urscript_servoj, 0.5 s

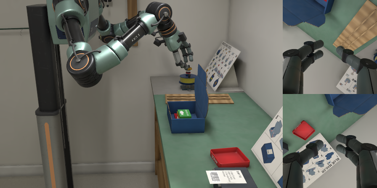R joints 18 49 120 66 -91 -35, 522 -303 386, 46 33 -82, 30 81 50, 25, tips 0 -22 146, 12 20 146, -12 20 146. L joints 10 48 120 62 -83 -39, 521 300 338, 47 -33 -82, -30 81 -50, 25, tips 0 21 146, 12 -20 147, -12 -21 147. Torso joints 913. Base. Camera 371 -1521 664, -2 95 -31, 100 1 -2
servoj([0.3061, 0.8551, 2.1014, 1.1528, -1.5825, -0.6149]) # right
rq_move(205) # right
set_thumb([0.000, -0.022, 0.146]) # right
set_index([0.012, 0.020, 0.146]) # right
set_middle([-0.012, 0.020, 0.146]) # right
servoj([0.1659, 0.8417, 2.0871, 1.0892, -1.4460, -0.6746]) # left
rq_move(205) # left
set_thumb([0.000, 0.021, 0.146]) # left
set_index([0.012, -0.020, 0.147]) # left
set_middle([-0.012, -0.021, 0.147]) # left
set_torso([0.913])
set_base([0.000, 0.000, 0.0000])

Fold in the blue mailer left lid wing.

servoj([0.3056, 0.8556, 2.1006, 1.1531, -1.5803, -0.6156]) # right
rq_move(204) # right
set_middle([-0.012, 0.021, 0.146]) # right
servoj([0.1678, 0.8379, 2.0861, 1.0862, -1.4498, -0.6755]) # left
set_base([0.005, -0.007, 0.0315])
